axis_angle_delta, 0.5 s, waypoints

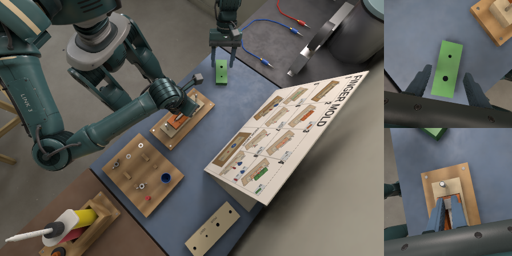R 425 -80 58, 9 42 -90, 97 -22 -1, 13. L 445 137 46, 20 -40 -89, -89 -45 0, 59. Base. Camera 594 -343 672, -18 29 -94, 87 49 -2

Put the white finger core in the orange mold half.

right position: 0.0 0.1 -0.2; rotation: 0.22 0.87 -0.44 0.2; gripper: 0.7
left position: 0.0 0.0 -2.6
base: 0.0 0.0 0.0
